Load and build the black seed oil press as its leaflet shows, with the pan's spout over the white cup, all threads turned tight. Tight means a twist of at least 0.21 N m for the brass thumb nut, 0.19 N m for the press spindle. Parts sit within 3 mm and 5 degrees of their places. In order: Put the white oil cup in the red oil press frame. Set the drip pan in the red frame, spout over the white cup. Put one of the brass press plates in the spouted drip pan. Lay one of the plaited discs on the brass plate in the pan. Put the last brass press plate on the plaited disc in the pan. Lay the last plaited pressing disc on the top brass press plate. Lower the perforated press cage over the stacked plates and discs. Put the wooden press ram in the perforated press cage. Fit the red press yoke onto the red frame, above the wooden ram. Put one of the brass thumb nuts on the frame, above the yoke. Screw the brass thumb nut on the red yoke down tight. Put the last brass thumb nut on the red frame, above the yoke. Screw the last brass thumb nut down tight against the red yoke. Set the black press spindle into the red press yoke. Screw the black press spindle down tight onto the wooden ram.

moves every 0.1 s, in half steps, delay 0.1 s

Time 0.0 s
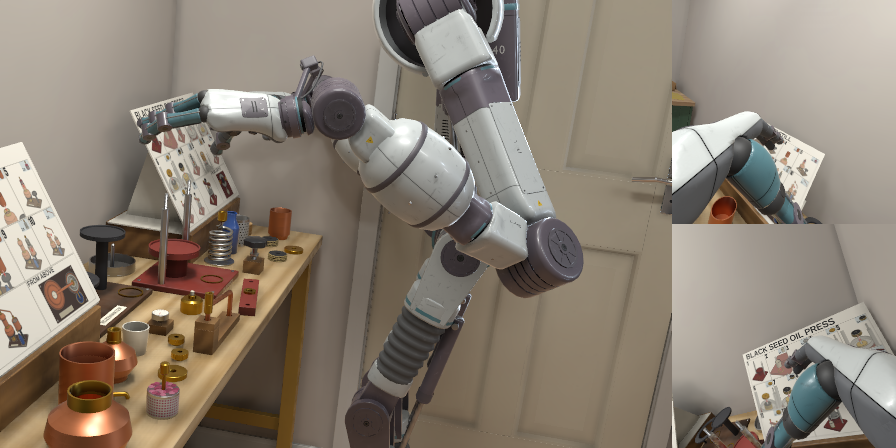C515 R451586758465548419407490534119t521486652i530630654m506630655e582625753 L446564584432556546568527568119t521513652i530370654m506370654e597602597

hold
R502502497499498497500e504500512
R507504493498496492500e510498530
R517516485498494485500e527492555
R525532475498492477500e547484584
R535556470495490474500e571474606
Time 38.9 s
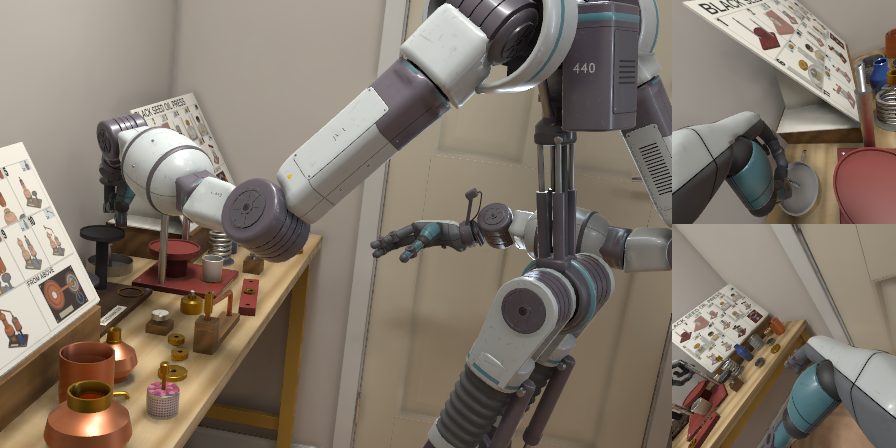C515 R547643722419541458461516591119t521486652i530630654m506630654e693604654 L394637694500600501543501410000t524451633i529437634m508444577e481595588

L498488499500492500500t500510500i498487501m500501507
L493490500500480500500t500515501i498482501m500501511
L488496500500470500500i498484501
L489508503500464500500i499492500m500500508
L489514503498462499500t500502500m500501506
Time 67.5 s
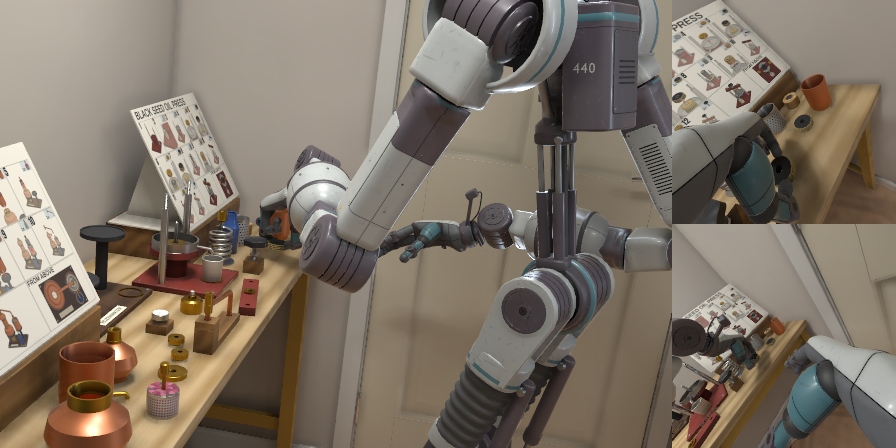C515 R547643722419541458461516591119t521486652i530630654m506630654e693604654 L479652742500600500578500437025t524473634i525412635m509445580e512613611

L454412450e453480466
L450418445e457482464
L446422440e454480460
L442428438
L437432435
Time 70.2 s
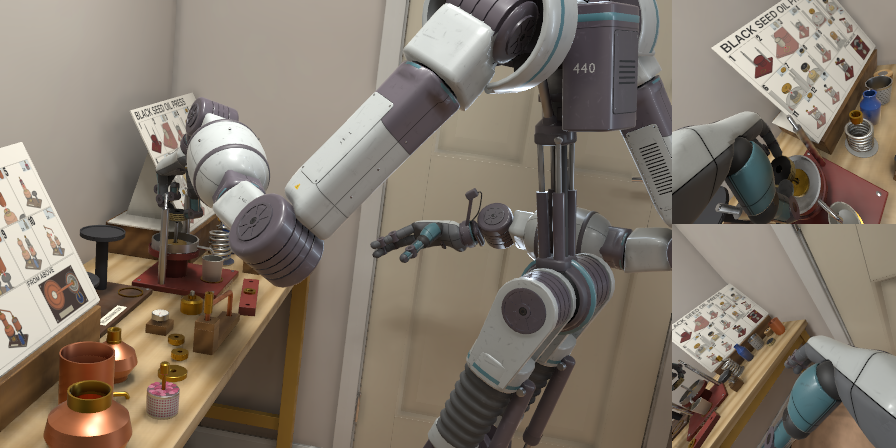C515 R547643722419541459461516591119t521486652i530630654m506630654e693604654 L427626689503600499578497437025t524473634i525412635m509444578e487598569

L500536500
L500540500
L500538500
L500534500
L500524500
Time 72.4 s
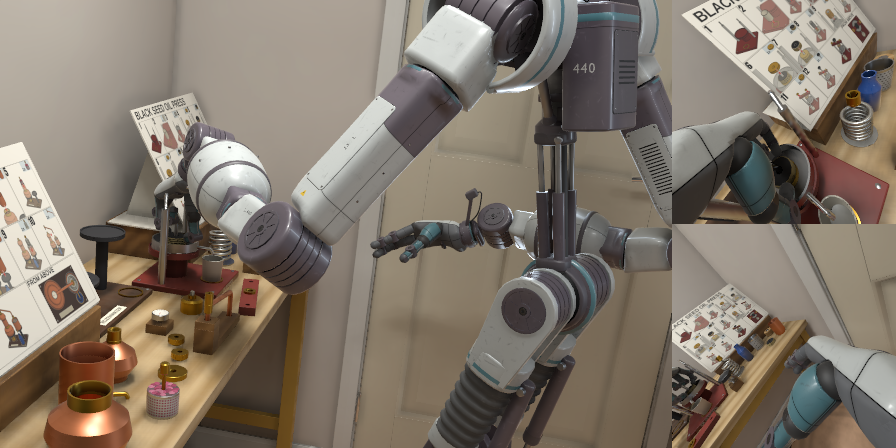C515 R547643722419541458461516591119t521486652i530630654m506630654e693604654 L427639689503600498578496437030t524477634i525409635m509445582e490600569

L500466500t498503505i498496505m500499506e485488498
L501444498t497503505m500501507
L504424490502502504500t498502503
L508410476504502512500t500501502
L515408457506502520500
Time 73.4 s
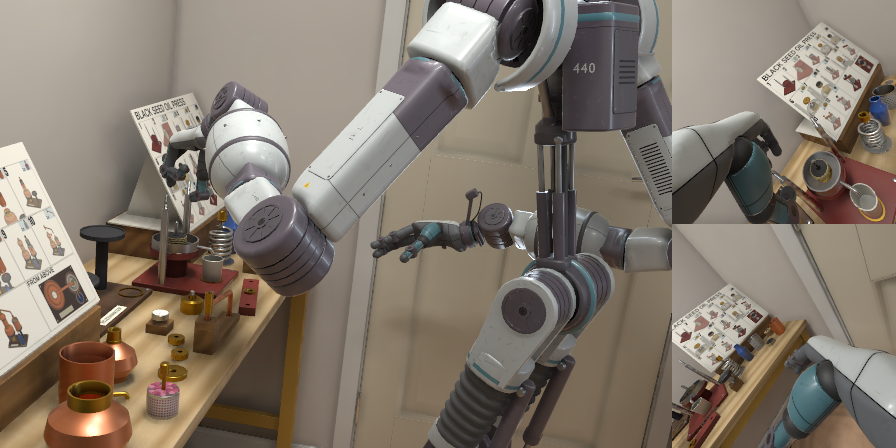C515 R547643722419541458461516591119t521486652i530630654m506630654e693603654 L431608671478597507574522437034t523480639i523404640m509446593e492592543

L524500402505502515500e552444375
L521508402502502508500
L518512403498502503500e531414390
L517516409497502501500e528412402
L514516417e543434420
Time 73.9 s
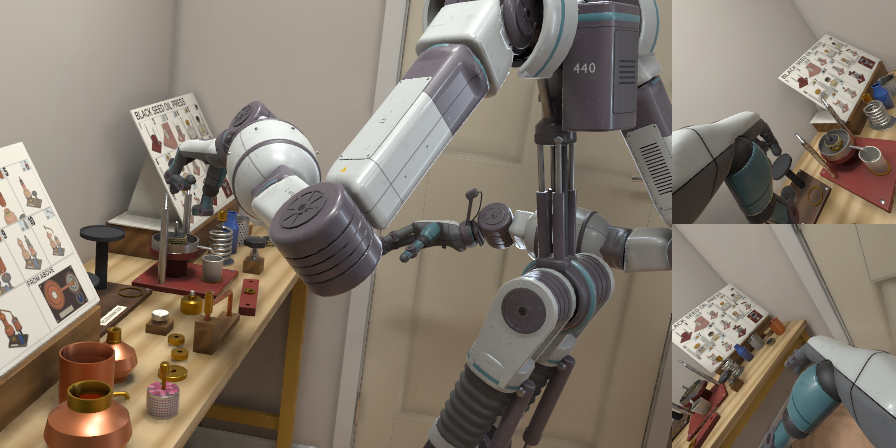C515 R547643722419541458461516591119t521486652i530630654m506630654e693603654 L437607645466593512570533436034t523480639i523404640m509446593e505576511

L516518418e580478439
L516524411498502499500e615508452
L517528405e626508454
L516532399e611482451
L516540399497500498500e585454447
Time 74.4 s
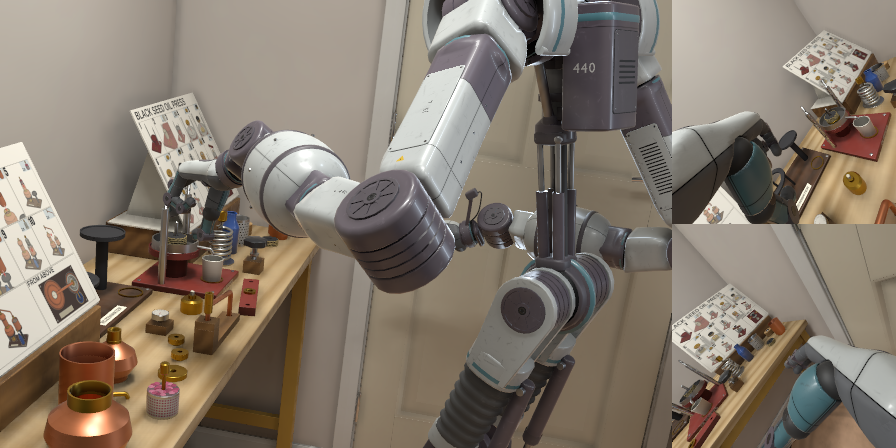C515 R547643722419541458461516591119t521486652i530630654m506630654e693603654 L441612622466593512568533435034t523480639i523404640m509446593e528569494

L513542400496502495500e557428446
L511544403494502487500e528416451
L509550407492502479500e492404460
L508556411488502474500
L505560416489500472500e466420479
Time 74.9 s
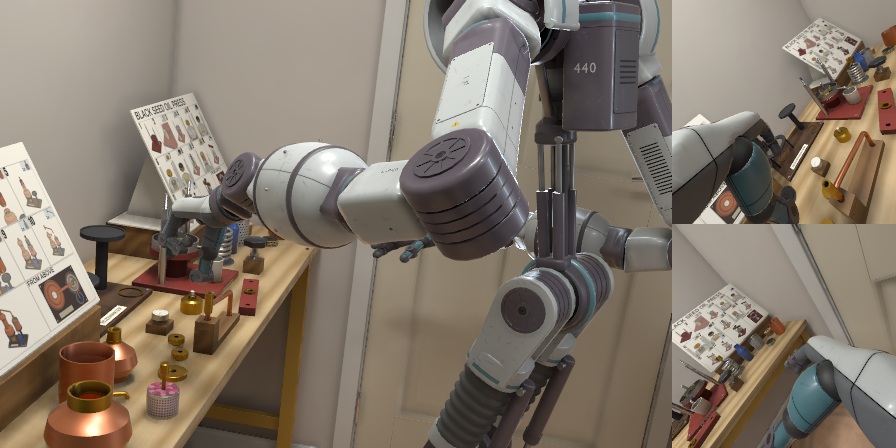C515 R547643722419541458461516591119t521486652i530630654m506630654e693603654 L445624595475596509570524433034t523480639i523404640m509446593e541550481

L504570422489500472500e478458491
L505582432490502475500e490498501
L504582448493502481500e484510507
L504580467496500488500
L501566484
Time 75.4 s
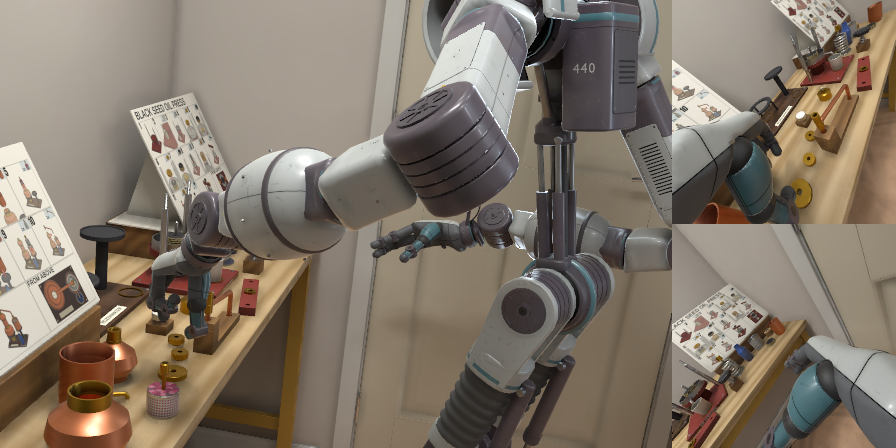C515 R547643722419541458461516591119t521486652i530630654m506630654e693604654 L448644576498600501572503430034t523480639i523404640m509446593e535540479

L500548496498500499500
L502528501
L502512501
hold
hold
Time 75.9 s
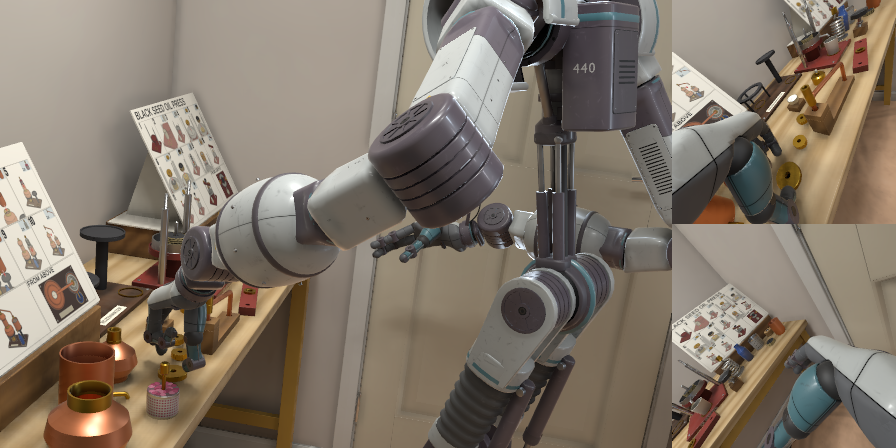C515 R547643722419541458461516591119t521486652i530630654m506630654e693604654 L448655574500600500572500430034t523480639i523404640m509446593e532544481

hold
hold
L500504500
L500512500
L499520502
L497526501
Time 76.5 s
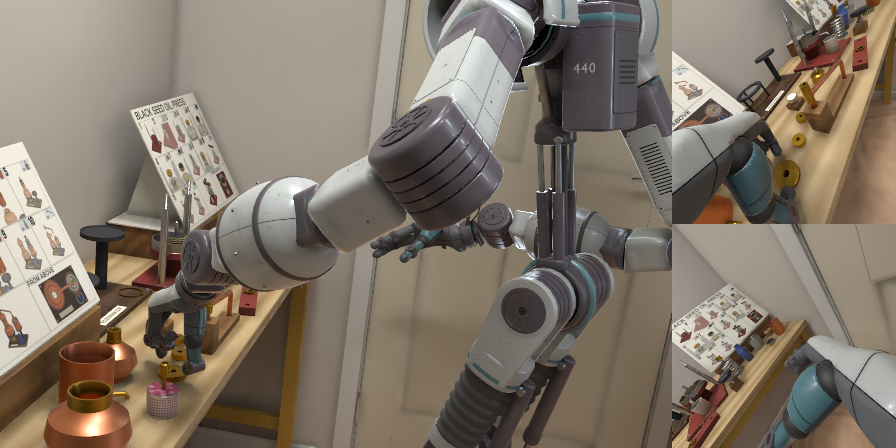C515 R547643722419541458461516591119t521486652i530630654m506630654e693604654 L448657574500600500572500430034t523480639i523404640m509446593e532545481

L497522501
L497516501
L502508501
hold
hold
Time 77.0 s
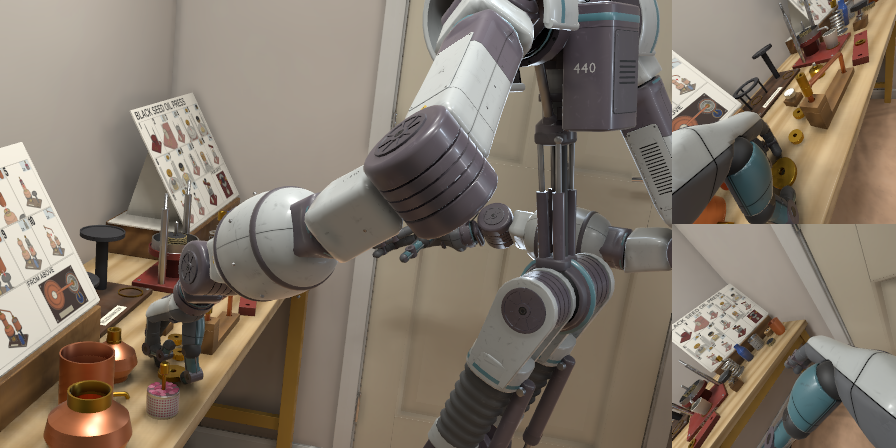C515 R547643722419541458461516591119t521486652i530630654m506630654e693604654 L448660574500600500572500430034t522480639i523404640m509446593e531547482

Li500500501
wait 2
L500502500t502498496i501501497
Lt502495494i501504494
L500502500
Lt500496497i501504497
Li501504500
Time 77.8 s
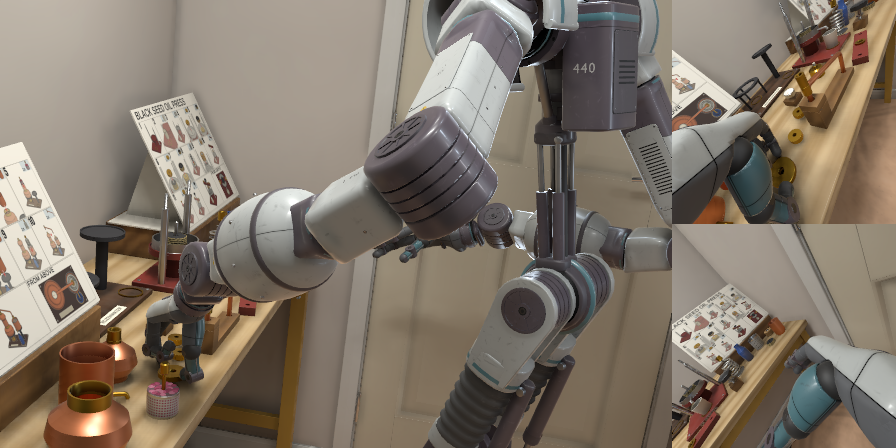C515 R547643722419541459461516591119t521486652i530630654m506630654e693604654 L448661574500600500572500430027t524475634i525409635m509446593e531548482

Li501505500
Lt500498500i500505500
Lt501500500i499500500
Lt501495499i501504499m500500499
Lt501490498i502509497m500500496
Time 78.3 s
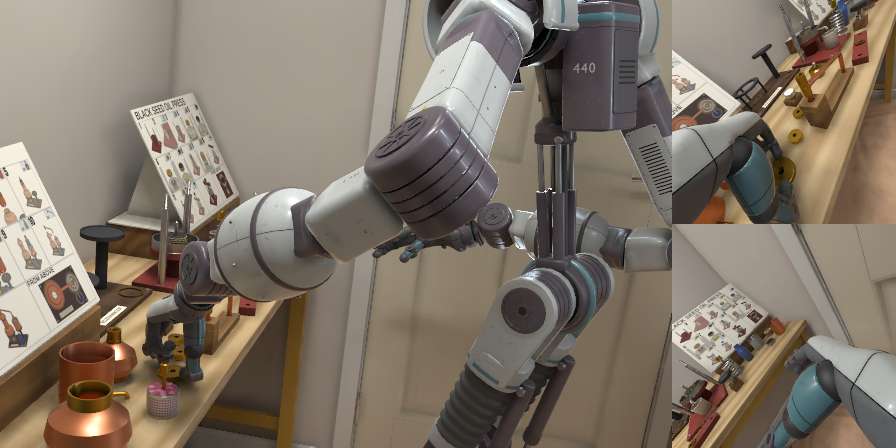C515 R547643722419541459461516591119t521486652i530630654m506630654e693604654 L448661574500600500572500430025t524474633i525412635m509446593e531548482

Lt501487496i502512495
Lm500500496
Lt501486496i502514495m500500496
Lm500500496
Lm500500496
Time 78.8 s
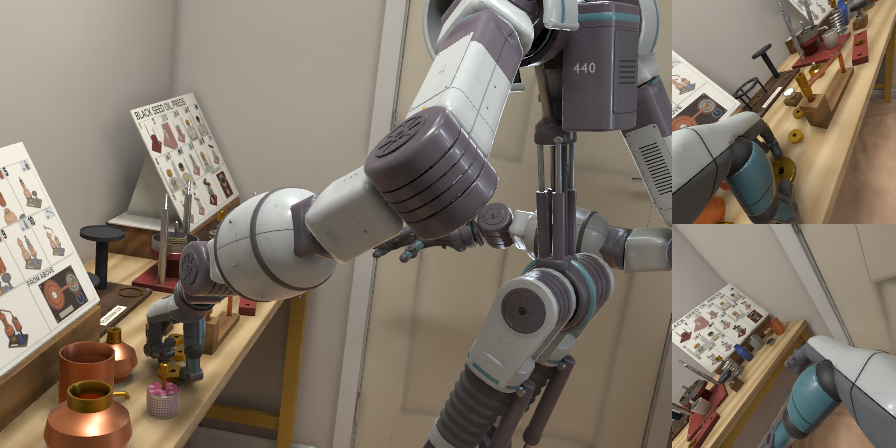C515 R547643722419541458461516591119t521486652i530630654m506630654e693604654 L448661574500600500572500430024t524473634i525412636m509446587e531547482

L500498500
L500490500m500500496
L499476502
L501454506m500500496
L502434515
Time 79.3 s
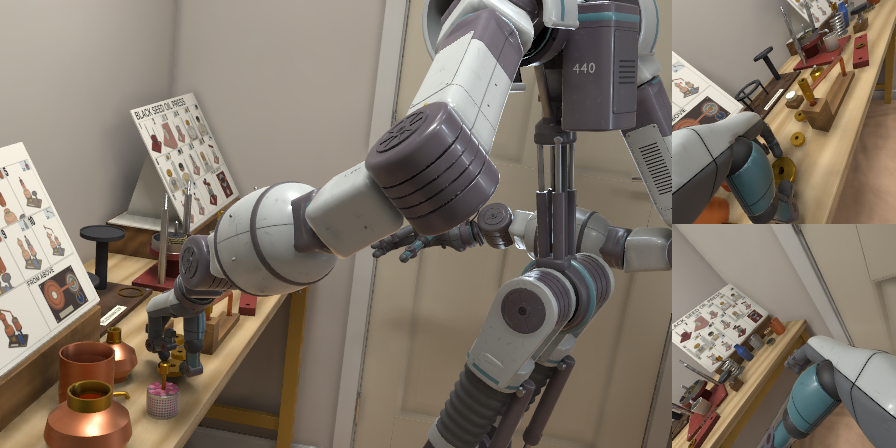C515 R547643722419541459461516591119t521486652i530630654m506630654e693604654 L448657574500600500572500430024t524473634i526412636m509446581e531546482

L506420536m500499498
L507416556
L507422573
L503430582
L500438590e450516520
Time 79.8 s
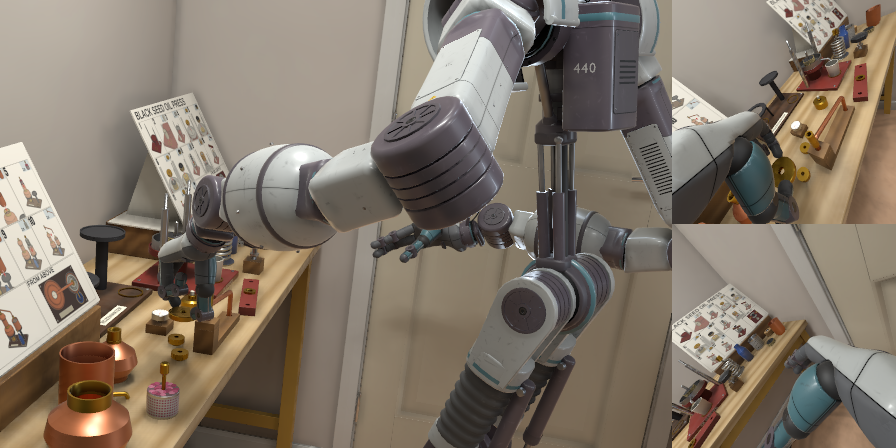C515 R547643722419541459461516591119t521486652i530630654m506630654e693604654 L449637587499600500572500431024t524473634i526412636m509445579e532544481

L499444596
L497450599
L495456598
L494464586e406490541
L494472574
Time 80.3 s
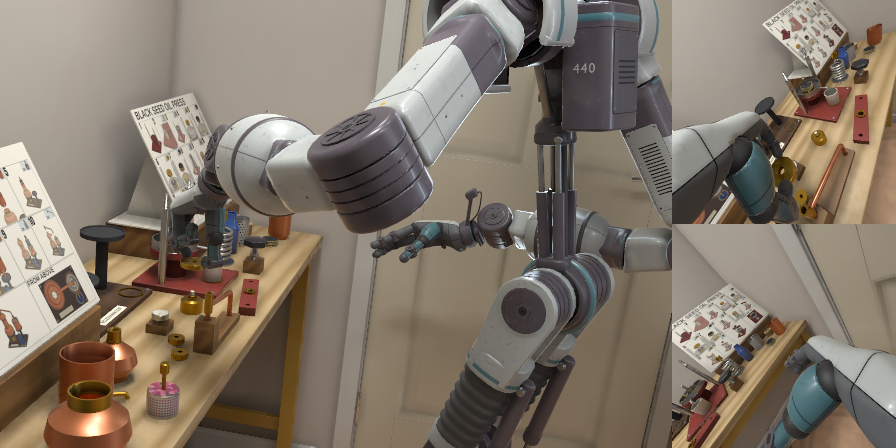C515 R547643722419541459461516591119t521486652i530630654m506630654e693604654 L448623613500600500572500431024t524473634i526412636m509445579e515550489

L493476568
L492478566
L490478565e462542545
L489480564503498499500e485578554
L487480570e504616573
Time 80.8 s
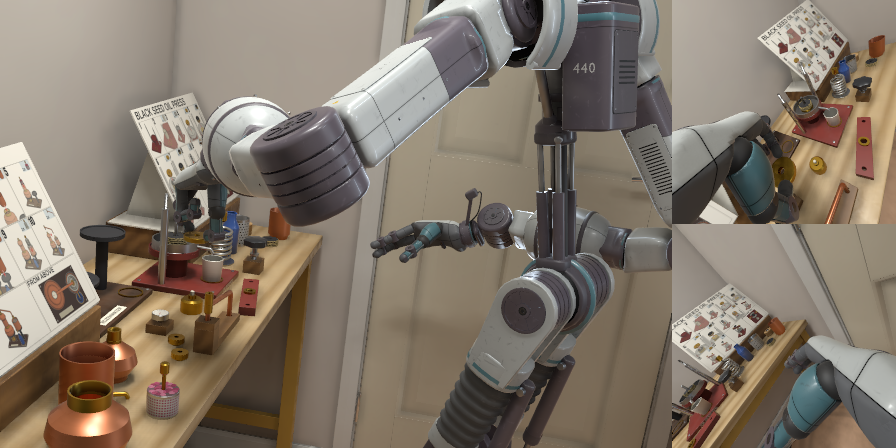C515 R547643722419541459461516591119t521486652i530630654m506630654e693604654 L446617631500600500572500431024t524473634i526412636m509445579e498553500

L485480580500496500500e506636596
L482476590e489614609
L476482598500496500500
L470482604502496501500
L468486605502496501500
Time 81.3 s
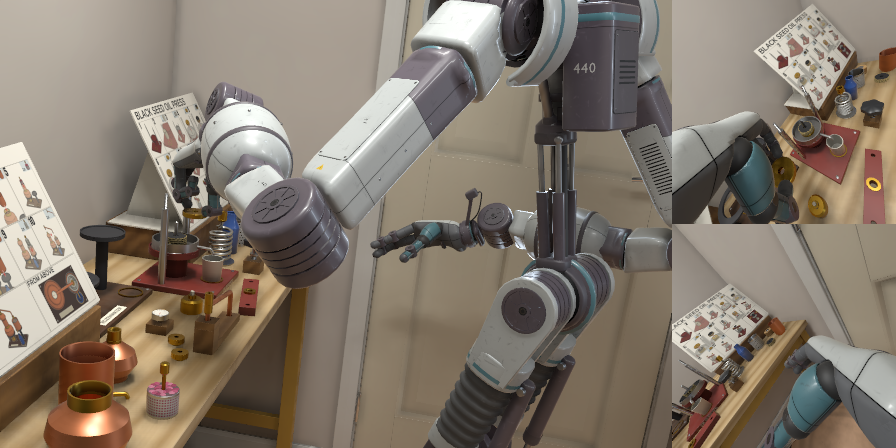C515 R547643722419541459461516591119t521486652i530630654m506630654e693604654 L441612654500600500575500433024t524473634i526412636m509445579e495581525

L467490602500496500500
L462498602500496500500
L460508598501496503500
L460524591
L464540572502498501500
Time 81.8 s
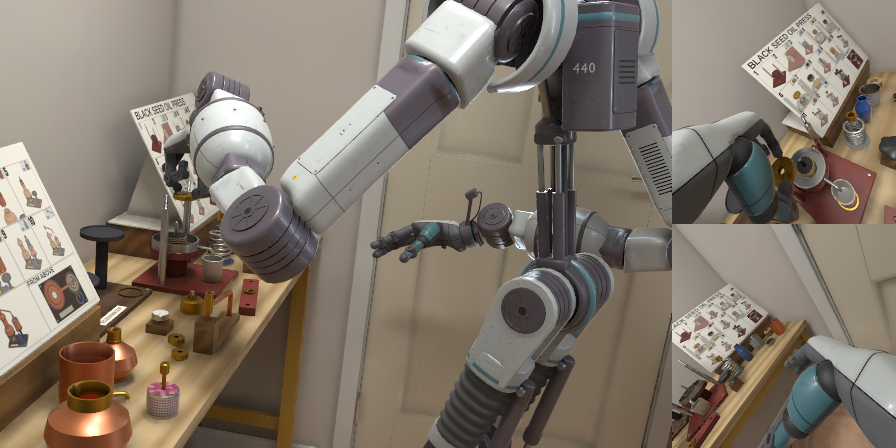C515 R547643722419541459461516591119t521486652i530630654m506630654e693604654 L431612681500600500577499436024t524473634i526412636m509445579e485592556

L476556546502498501500
L487560520
L495546504
L499528497
L502514497
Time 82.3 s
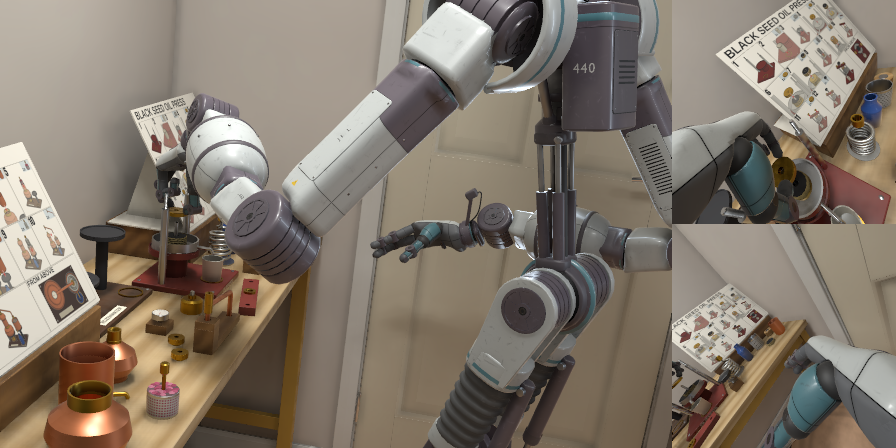C515 R547643722419541459461516591119t521486652i530630654m506630654e693604654 L426624690500600500577500437024t524473634i526412636m509445579e485596568

hold
hold
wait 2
L500506500
L500512500
L501522498
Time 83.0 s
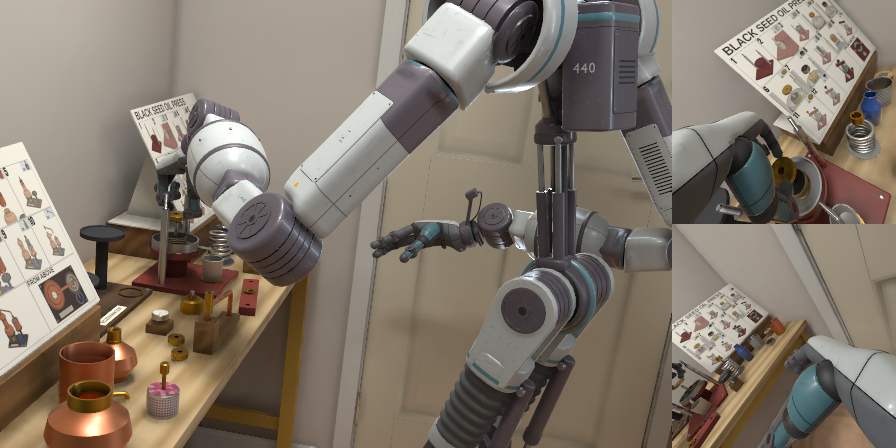C515 R547643722419541458461516591119t521486652i530630654m506630654e693604654 L426626689500600500577500437024t524473634i526412636m509445579e487597567

L501526498
L500528500
L500526500
L500522500
L500516500
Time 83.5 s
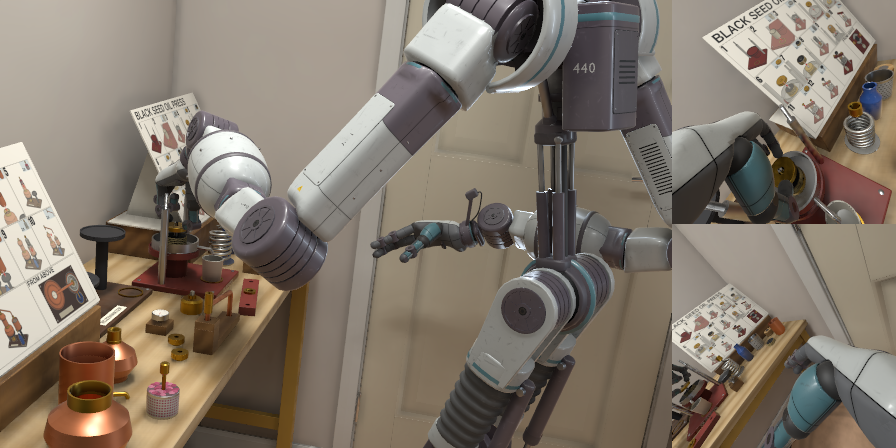C515 R547643722419541458461516591119t521486652i530630654m506630654e693604654 L426633689500600500577500437024t524473634i526412636m509445579e489598567

L500508500t502486495i502512496m500499500
hold
hold
hold
Lt500493498i500507498
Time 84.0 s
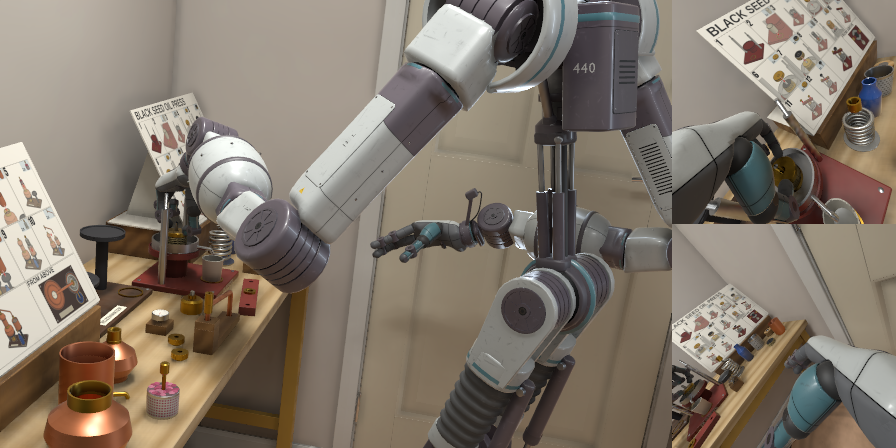C515 R547643722419541458461516591119t521486652i530630654m506630654e693604654 L426635689500600500577500437024t524473634i526412636m509444579e489599567

Lt500501500i500501500
Li500499500
Lt500501500
Lt500502500i500498500
Lt500503500i499496499m500501506
Lm500502509
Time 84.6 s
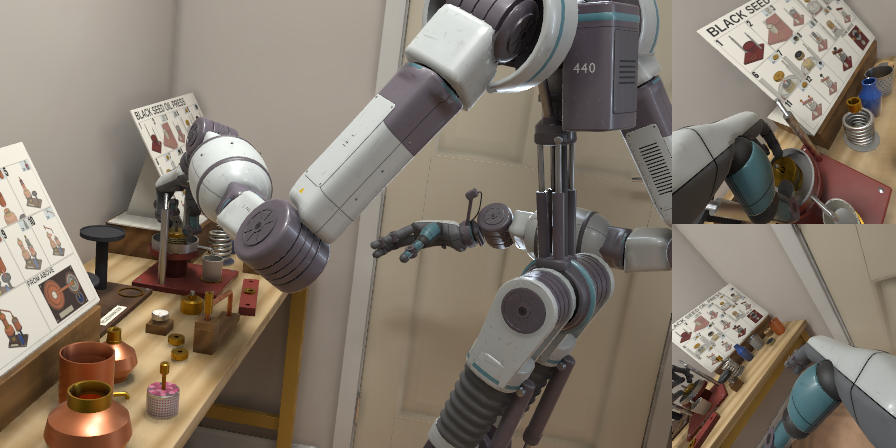C515 R547643722419541458461516591119t521486652i530630654m506630654e693604654 L426635689500600500577500437026t524474634i526411636m509444579e489599567

Lm500502509
Lm500500507
Lm500500505
L500494500m500500504
L500482500t500499499
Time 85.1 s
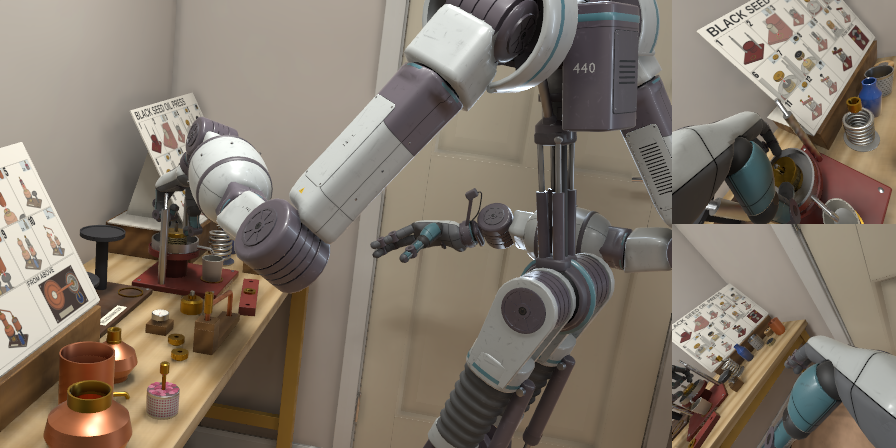C515 R547643722419541458461516591119t521486652i530630654m506630654e693604654 L426635689500600500577500437030t524476634i525408635m509446590e489599567

L500462500t499503505i498496505
L501438503502502501500t497503506i498496506
L507418511507502507500
L518406523516504512500i500500501e492492495
L531410541523506519500e503502499
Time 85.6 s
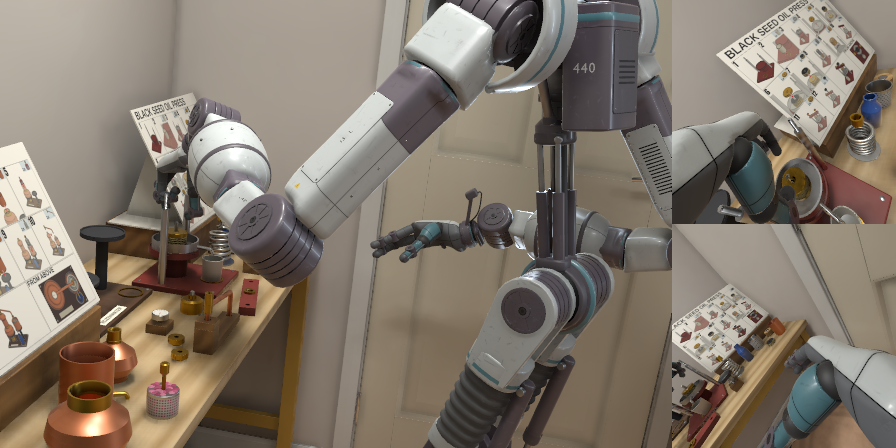C515 R547643722419541459461516591119t521486652i530630654m506630654e693604654 L427622690498600503577504436034t522479639i523404641m509446593e487597567

L539424558528506522500e517518511
L549448573528506522500t502500499e532532527
L555464586527506521500e539538543
L556476596519506519500e537534561
L556492599510506511500e528530576
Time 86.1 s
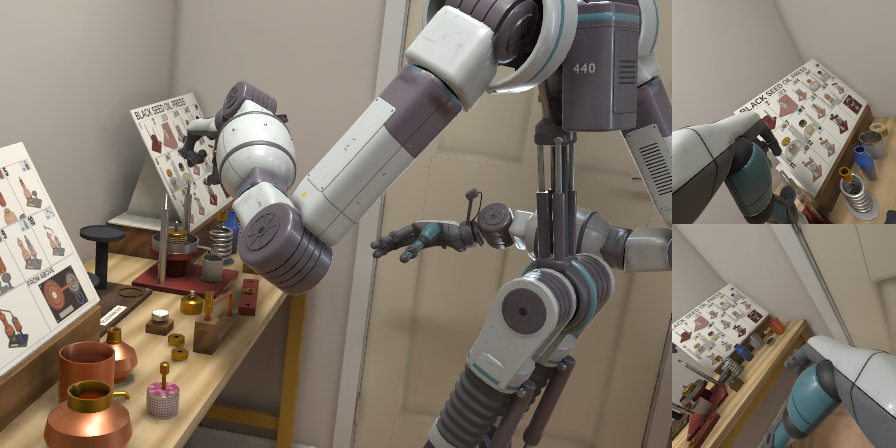C515 R547643722419541459461516591119t521486652i530630654m506630654e693604654 L437604708480594526570533436034t523479639i523404641m509446593e492602572

L557502602505506508500e522522585
L557514602501508503500
L555516600501508503500
L556526596498508503500
L555536593498506503500
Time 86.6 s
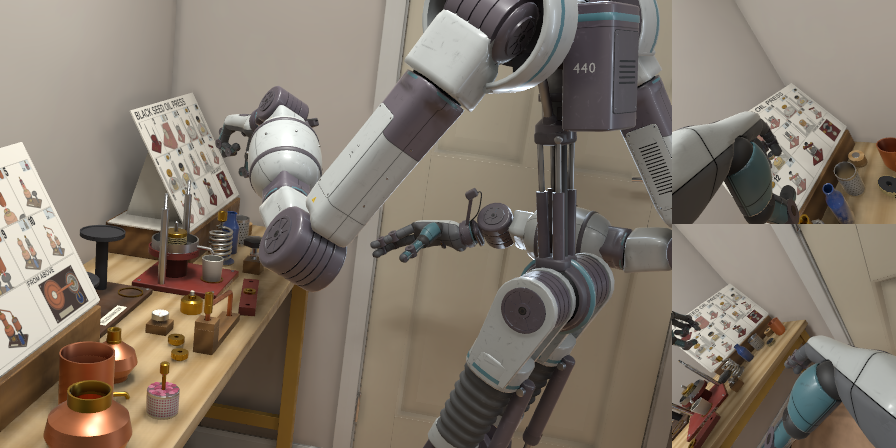C515 R547643722419541459461516591119t521486652i530630654m506630654e693604654 L451605735476592531564539434034t523479639i523404641m509446593e498608594

L553542592497506501500e524506574
L550554590493508496500e511496573
L545560587485508490500e480474577
L538570578477506483500e474464583
L531576567471506479500
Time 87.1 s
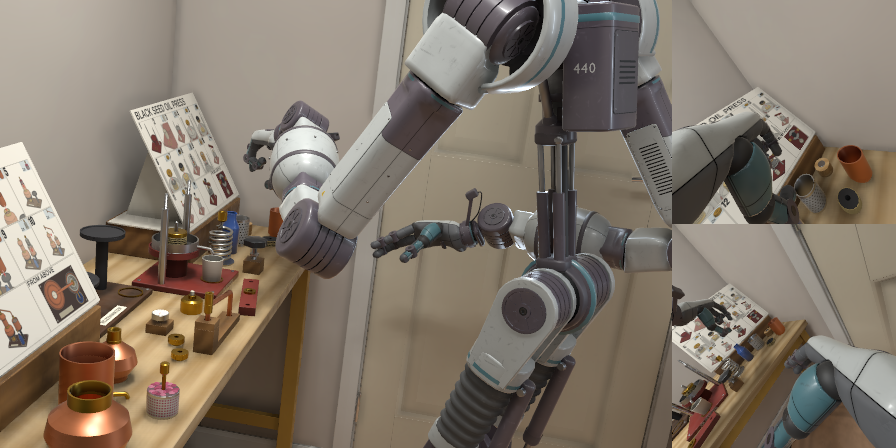C515 R547643722419541459461516591119t521486652i530630654m506630654e693604654 L465618759479594526560533427034t523479639i523404641m509446593e501607615

L526588556470506476500
L521596546473506479500
L511598531480504483500
L507590516489504491500
L501572506495502497500
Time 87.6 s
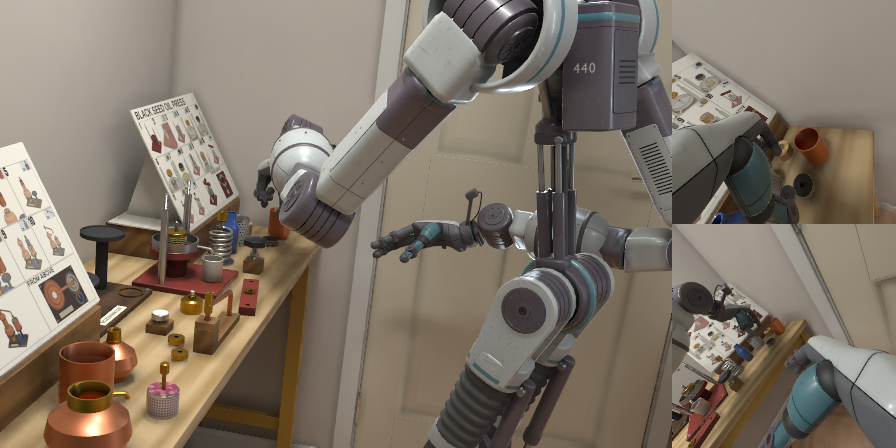C515 R547643722419541459461516591119t521486652i530630654m506630654e693604654 L472642772498600502560503420034t523479639i523404641m509446593e502600636

L500548500
L498526499
hold
hold
hold
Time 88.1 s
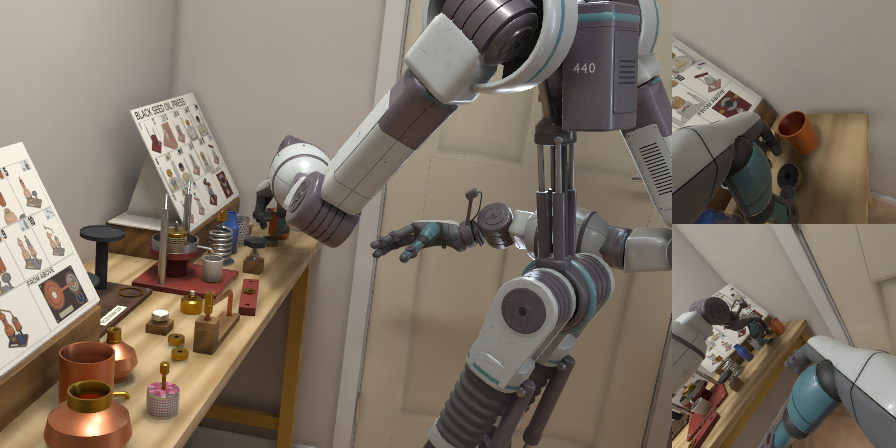C515 R547643722419541459461516591119t521486652i530630654m506630654e693604654 L473654773500600500559500419034t523479639i523404641m509446593e505601638

hold
hold
L500508500
L500516500e497500498
L501526498e498500496
L498530499
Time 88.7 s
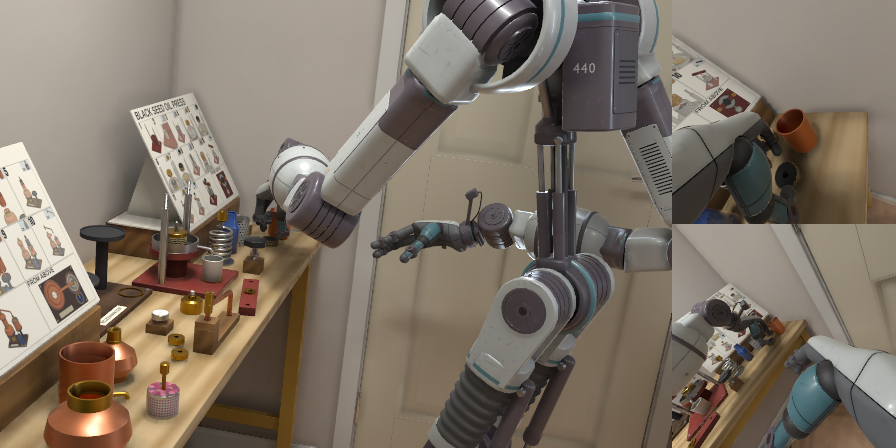C515 R547643722419541458461516591119t521486652i530630654m506630654e693604654 L473656773500600500559500419034t523479639i523404641m509446593e505601637

L498526499
L500520500
L500510500
hold
hold
